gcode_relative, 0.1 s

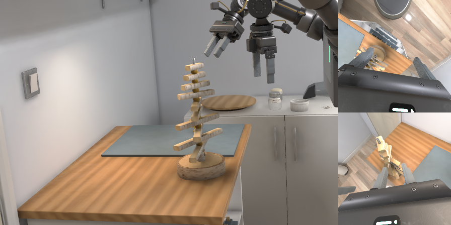R 508 102 377, 48 53 -70, 74 -67 0, 39. L 341 259 322, 0 0 -100, -34 94 -1, 110. Base. Camera 303 1804 611, 21 -95 -24, -98 -19 -8

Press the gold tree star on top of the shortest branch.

T1 G91 G1 X4.1 Y-18.7 Z-11.3 A0.0 B0.1 C-4.0 S38.9
